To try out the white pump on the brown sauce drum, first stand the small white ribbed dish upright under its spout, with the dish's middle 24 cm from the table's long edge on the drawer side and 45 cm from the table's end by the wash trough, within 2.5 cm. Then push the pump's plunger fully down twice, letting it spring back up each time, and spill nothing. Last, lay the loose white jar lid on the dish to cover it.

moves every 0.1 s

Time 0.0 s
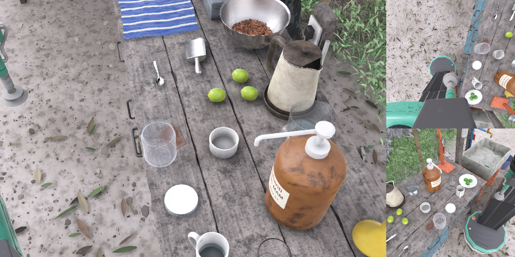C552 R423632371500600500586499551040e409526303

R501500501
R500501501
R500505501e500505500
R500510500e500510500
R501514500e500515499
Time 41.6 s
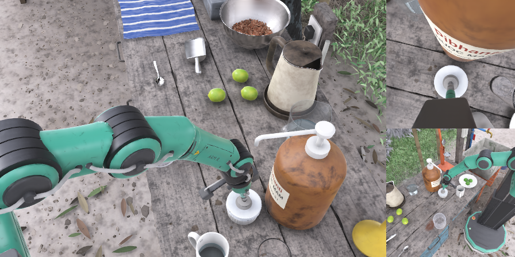C552 R537749381520597512552500414040e474627343

R499498500
R497492499
R496486498
R494481497
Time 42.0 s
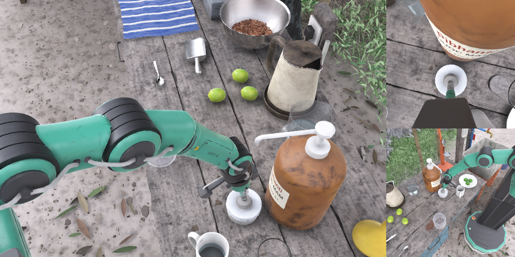C552 R537745380521597512552500414040e474623343

R492478496
R485473492
R478469487
R473465483
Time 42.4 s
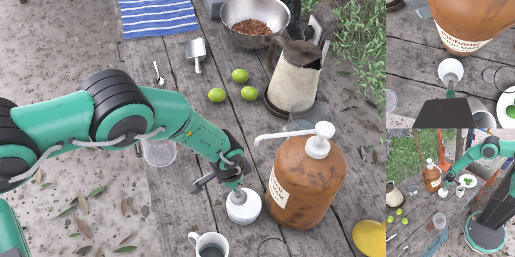C552 R530733376521597513552500414040e473607342

R470465482
R473469484
R479476488
R488487493
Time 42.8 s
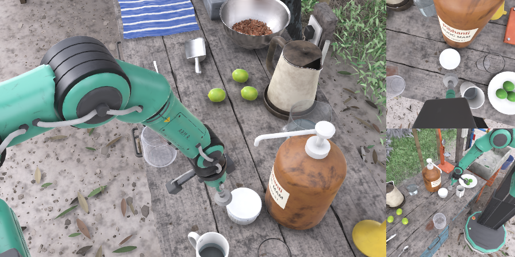C552 R520721370521597513552500414040e467590339

R495495498
hold
hold
hold
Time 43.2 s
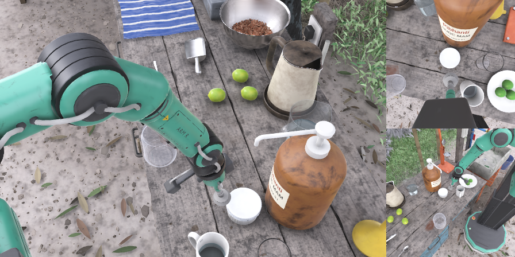C552 R519721370521597512552500414040e467589338

hold
hold
hold
hold
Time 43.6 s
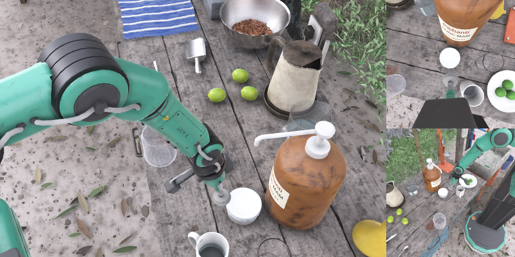C552 R519721370521597512552500414040e467589338

hold
hold
hold
hold
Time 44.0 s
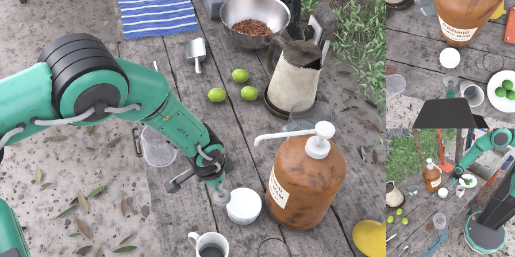C552 R519721370521597512552500414040e467589338

hold
hold
hold
hold
